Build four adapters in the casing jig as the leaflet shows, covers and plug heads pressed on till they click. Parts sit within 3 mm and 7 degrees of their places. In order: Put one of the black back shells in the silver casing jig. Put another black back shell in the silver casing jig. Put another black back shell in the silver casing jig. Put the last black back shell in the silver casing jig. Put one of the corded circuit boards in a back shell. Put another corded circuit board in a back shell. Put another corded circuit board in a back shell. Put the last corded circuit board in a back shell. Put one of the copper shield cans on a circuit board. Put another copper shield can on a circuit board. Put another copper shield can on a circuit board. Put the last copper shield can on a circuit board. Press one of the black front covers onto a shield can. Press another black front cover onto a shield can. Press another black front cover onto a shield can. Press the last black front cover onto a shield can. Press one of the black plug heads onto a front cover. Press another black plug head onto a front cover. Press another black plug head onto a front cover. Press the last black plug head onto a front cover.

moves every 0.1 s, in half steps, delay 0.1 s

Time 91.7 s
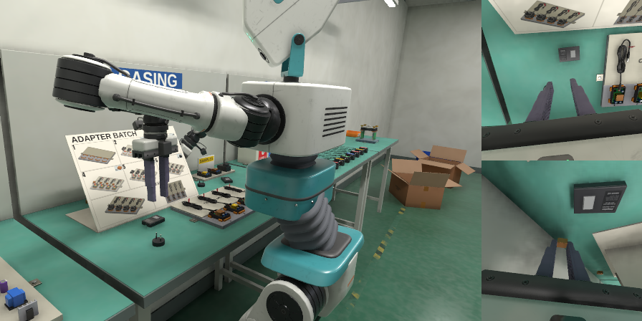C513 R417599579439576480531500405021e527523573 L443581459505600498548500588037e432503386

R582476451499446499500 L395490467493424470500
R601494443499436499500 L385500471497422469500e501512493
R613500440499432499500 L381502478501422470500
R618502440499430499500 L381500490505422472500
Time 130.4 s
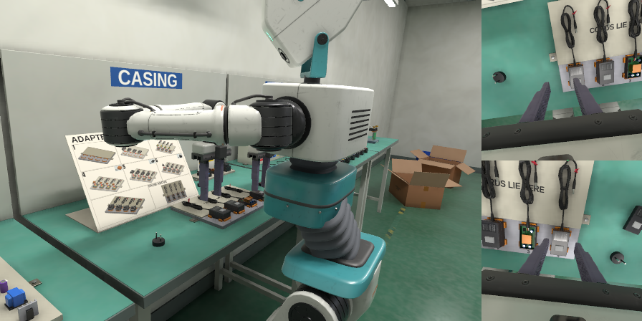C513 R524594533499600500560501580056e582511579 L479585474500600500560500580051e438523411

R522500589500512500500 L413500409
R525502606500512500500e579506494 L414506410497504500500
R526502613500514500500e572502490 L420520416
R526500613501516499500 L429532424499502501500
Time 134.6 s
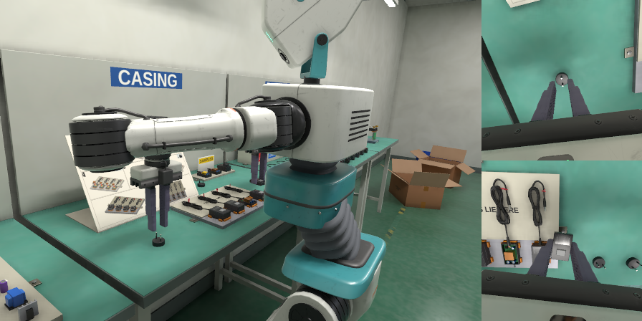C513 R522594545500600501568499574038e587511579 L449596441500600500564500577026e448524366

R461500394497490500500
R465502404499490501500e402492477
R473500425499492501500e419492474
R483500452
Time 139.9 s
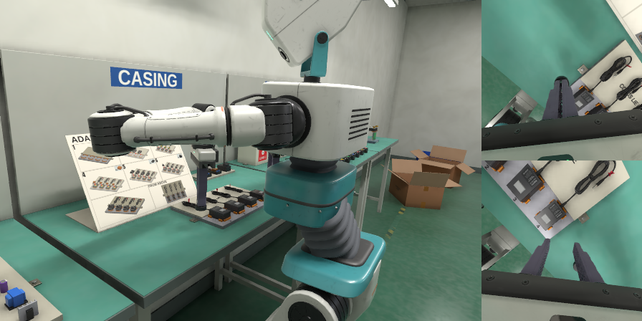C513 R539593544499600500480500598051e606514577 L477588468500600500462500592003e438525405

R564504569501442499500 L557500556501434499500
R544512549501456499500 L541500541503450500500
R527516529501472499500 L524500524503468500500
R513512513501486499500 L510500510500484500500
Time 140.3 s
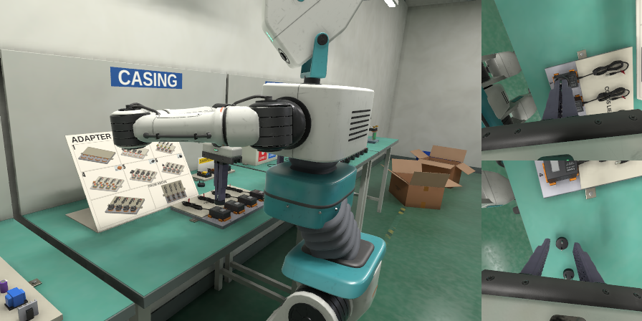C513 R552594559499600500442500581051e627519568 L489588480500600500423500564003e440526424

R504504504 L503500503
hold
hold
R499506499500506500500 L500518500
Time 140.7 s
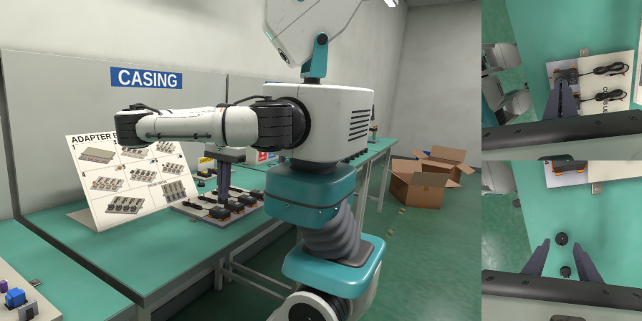C513 R554596561500600500437500577051e629520567 L491588482500600500419500559003e441526426

R499514499499508499500 L500534500501500499500
R499528499499506499500 L499530501
R499536499 L499518501
R500534500 L500512500
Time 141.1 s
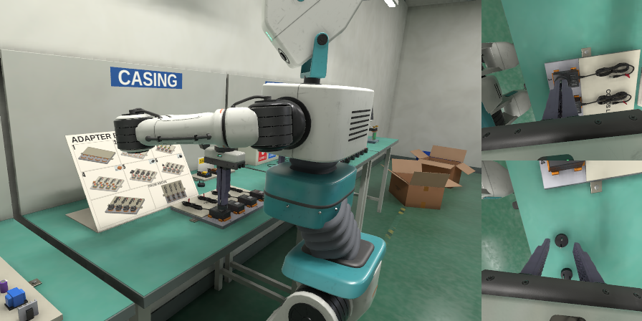C513 R554599560501600500440500580051e627520568 L490593482500600500419500559003e441529425

R500524500 L501512499
R500512500 L500514500
L500516500
L500524500
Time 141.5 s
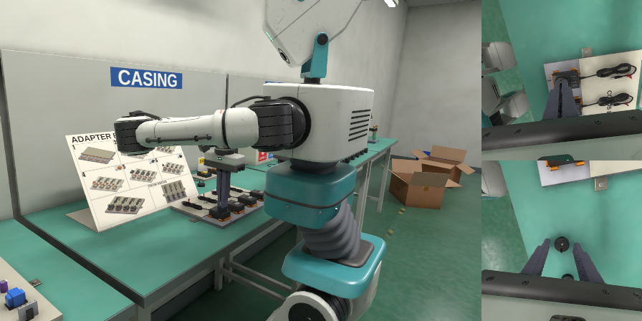C513 R554604560501600500440500580051e626520569 L491595482500600500419500559003e441530425

L500528500
L500532500
L500536500
hold
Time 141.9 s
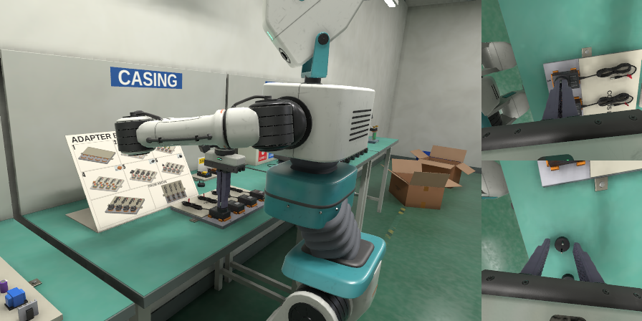C513 R554604560500600500440500580051e626520569 L491595482500600500419499559003e441530425

L499532499
R497500503500500500500 L499522499
L499510499
L500508500
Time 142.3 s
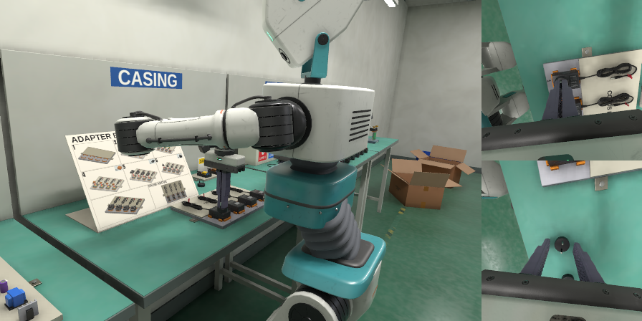C513 R554604560500600500440500580051e626520569 L491595482500600500419500559003e441531425

hold
hold
hold
R500502500500500500460 L499508499500500500513
R500502500500500500460
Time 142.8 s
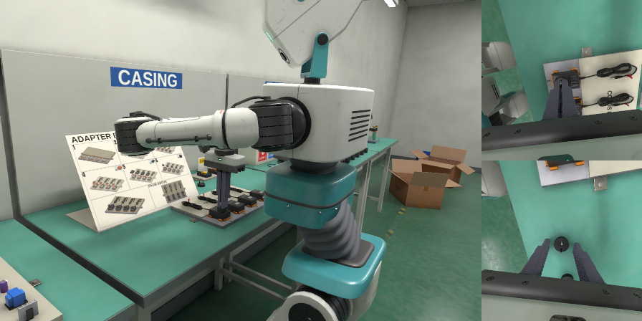C513 R554604560500600500440500580051e626520569 L491595482500600500419500559003e441531425

R500500500500500500460
L501508499
R500500500500500500460
R500500500500500500474
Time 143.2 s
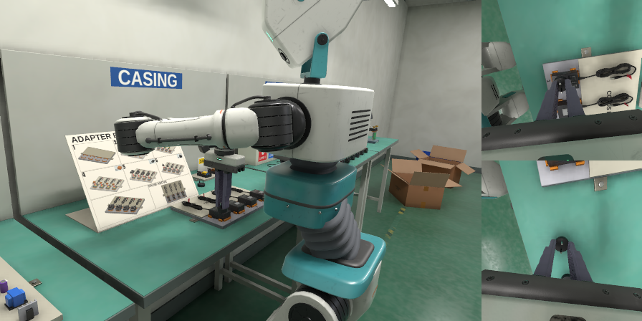C513 R554604560500600500440500580015e626520569 L490595482500600501419500559016e441530425

hold
hold
R500498500 L501504499
R500484500 L501486499
R496466499 L500466497
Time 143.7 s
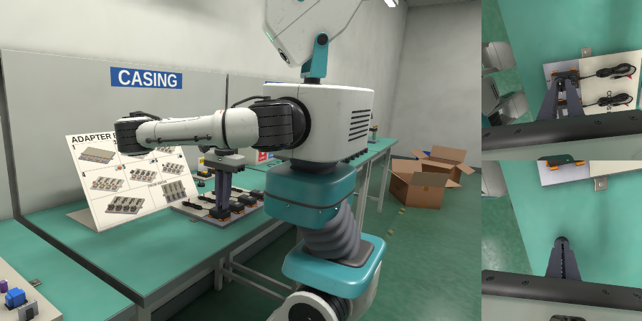C513 R554604560500600500440500580003e627520569 L490595482500600500419500559016e441530425

R487442487500496500500 L496454493
R476428473500492500500 L486456486
R457442452499486499500e444474529 L464472465
R439466434499482499500e411462542 L443492444
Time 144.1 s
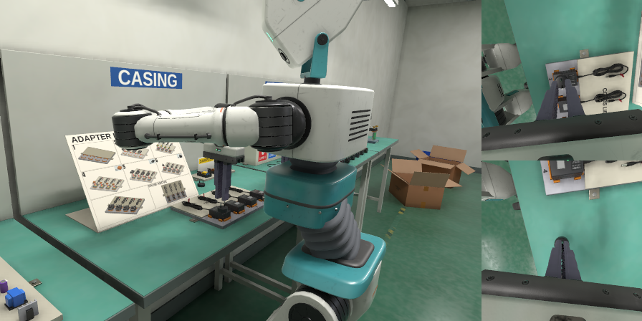C513 R551592558499600500438499578003e625519569 L489587480500600501419500559016e440526423

R424486423500478500500e384458543 L422502426
R423496419500478500500 L410502414
R429500421500478500500 L412500413
R436502431499480501500 L423500421
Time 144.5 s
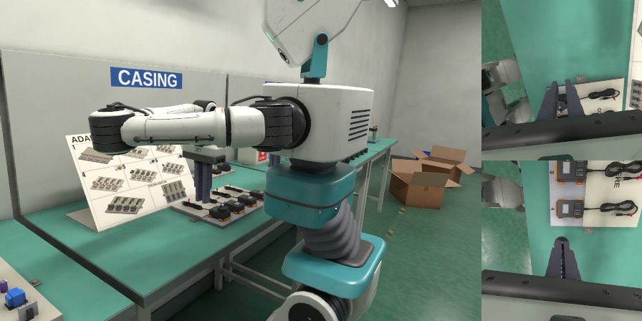C513 R536588542501600501427500568003e601510578 L473586465500600501419500559016e438525399

R454502452497486503500 L443500444
R473500471499492501500 L464500465
R487500487 L484500485
hold
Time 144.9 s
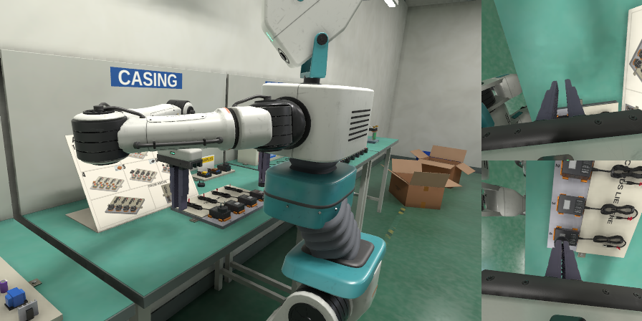C513 R526588531500600501420500559003e582507579 L461586452501600501419500559016e442524379

hold
L500500500
R500504500
R500518500e499500501
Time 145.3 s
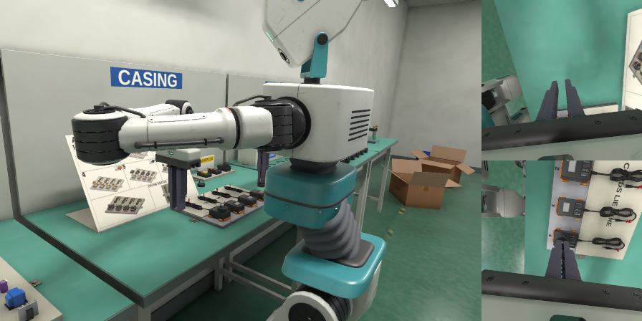C513 R525588530500600500419500559003e581507579 L460586452500600500419500559016e442524379

R501532501499502501500
R501528501
R501518499
R500512500
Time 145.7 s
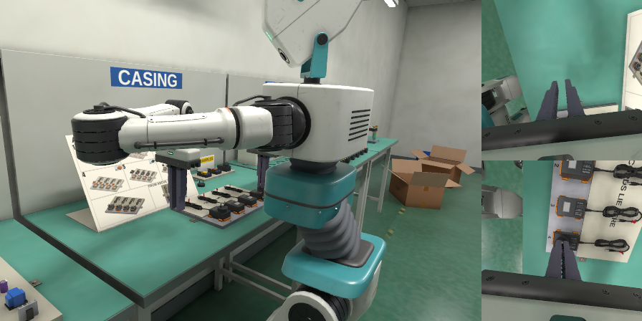C513 R526593530500600500420500560003e581509579 L460586452500600500419500559016e442524379

R500512500
R500512500
R500518500
R501526501
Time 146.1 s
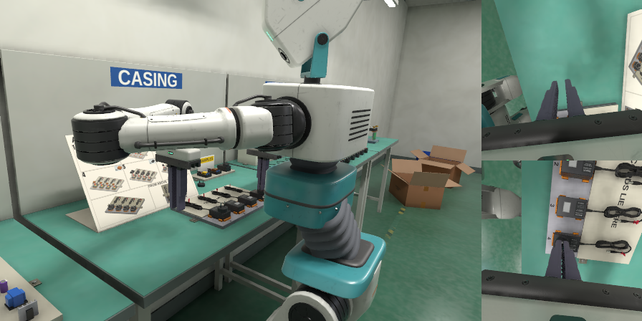C513 R526594530499600500420499560003e580510579 L460585452500600500419500559016e442524379

R501530501499500499500
R501534501
R501538501
hold
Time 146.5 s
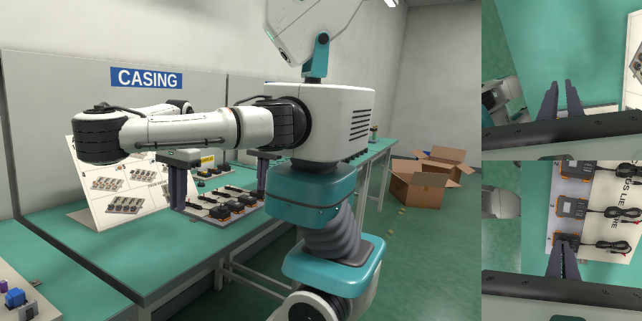C513 R526595530499600500420499560004e580510579 L460586451500600501419500559016e442524379

R501532501
R501522501
R501510501
R501508501
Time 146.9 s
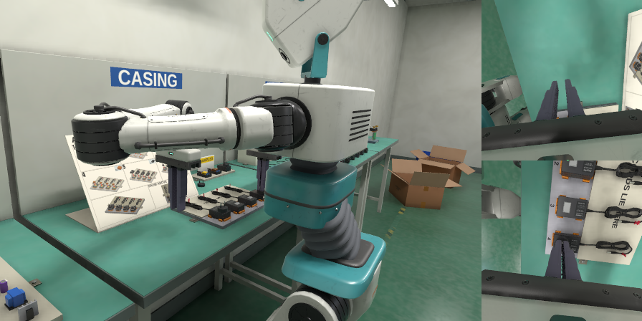C513 R525595530500600500420500560003e580510579 L460586451500600500419500559016e442524379

hold
hold
hold
R501508501500500500523
hold
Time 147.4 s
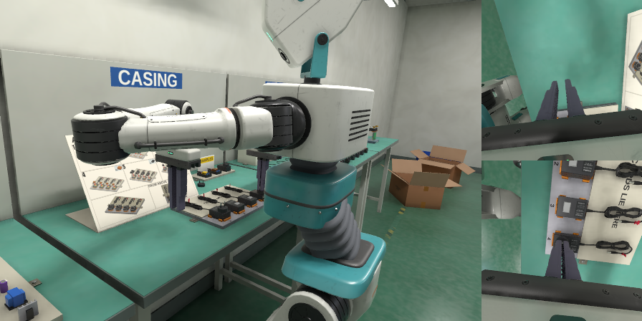C513 R525595530500600500420500560003e580511579 L460586452500600500419500559016e442524379

hold
hold
hold
hold
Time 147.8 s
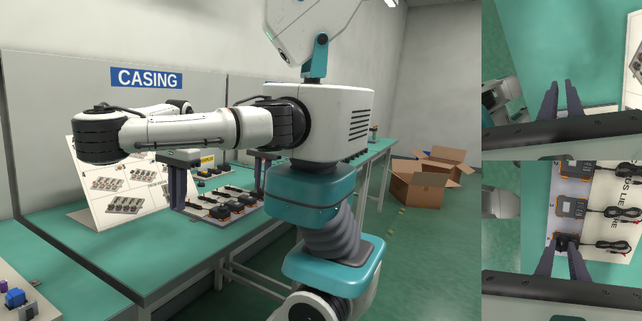C513 R525595530499600500420499560026e580511579 L460586452500600500419500559016e442524379

R503504500
R503488500
R503470500
R504454504500496500500
R510450513500492500500
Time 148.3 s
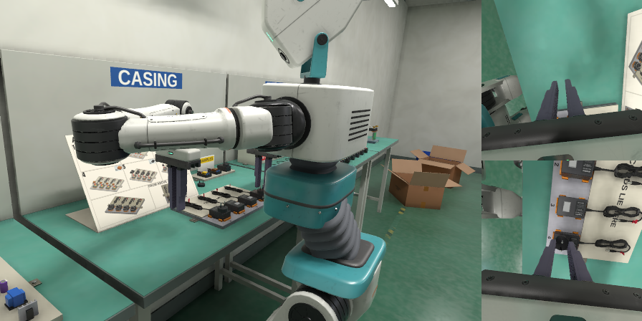C513 R526592530500600500420500560026e581509579 L460586452500600500419500559016e442524379

R527468532500482500500
R546490553500468500500e588508497
R564500574499456499500e616522488
R576500589501450499500e631532475
